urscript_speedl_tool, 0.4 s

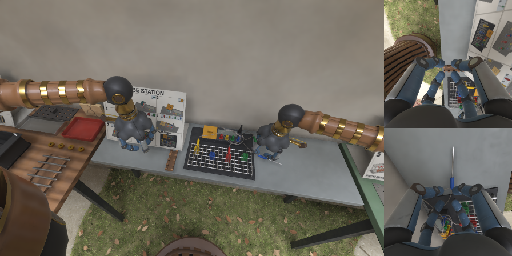R 343 702 455, 2 99 17, -95 8 -31, 36, tips 0 -28 179, 27 0 179, 0 28 179, -28 0 179. L -211 600 412, 1 100 2, -57 -1 82, 29, tips 0 24 179, 25 0 179, 0 -24 179, -24 0 179. Base. Camera 770, 0 77 64, 100 0 0

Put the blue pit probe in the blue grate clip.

speedl(in_tool([0.050, -0.014, 0.087, 0.00, 0.00, -0.14]), a=5) # right
rq_move(220) # right
set_thumb([0.000, 0.010, -0.004]) # right
set_index([-0.013, 0.000, -0.006]) # right
set_middle([0.000, -0.014, -0.006]) # right
set_ring([0.013, 0.000, -0.006]) # right
speedl(in_tool([0.000, 0.000, 0.000, 0.00, 0.00, 0.00]), a=5) # left
rq_move(217) # left
set_thumb([0.000, 0.000, 0.000]) # left
set_index([0.000, 0.000, 0.000]) # left
set_middle([0.000, 0.000, 0.000]) # left
set_ring([0.000, 0.000, 0.000]) # left
set_base([0.000, 0.000, 0.000])
